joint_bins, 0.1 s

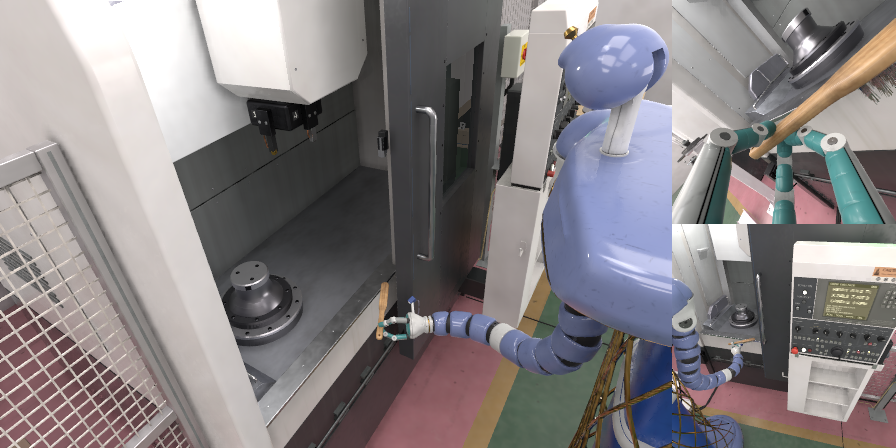R joints 29 -5 -5 22 -92 22 -125, 642 -89 933, 82 57 2, 18 -23 -96, 6, tips 0 -19 146, 4 6 142, -6 4 146. Torso joints 780. Camera 50 821 2113, 53 -65 -55, -81 -57 -11

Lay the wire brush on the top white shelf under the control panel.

137 128 132 125 137 132 119 17 128 128 128 128 128 128 128 128 128 128
